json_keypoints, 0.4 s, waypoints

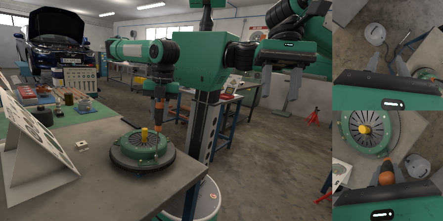R 554 148 240, 0 -1 -100, -57 82 -1, 29. L 502 456 384, 43 21 -88, 42 -91 0, 45. Base. Camera 948 489 445, -74 -59 -33, -64 76 9
{"right": {"points": [553.7, 148.9, 360.4, 567.6, 127.8, 240.6, 539.8, 168.2, 240.3]}, "left": {"points": [450.3, 430.9, 489.1, 516.1, 426.3, 383.7, 488.5, 485.2, 384.0]}, "base": [0.0, 0.0, 0.000]}

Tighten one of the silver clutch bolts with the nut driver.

{"right": {"points": [551.7, 148.7, 360.3, 549.2, 137.9, 240.4, 554.5, 157.6, 240.2]}, "left": {"points": [450.4, 431.0, 489.0, 516.3, 426.3, 383.6, 488.6, 485.3, 383.9]}, "base": [-0.1, -0.2, 0.000]}
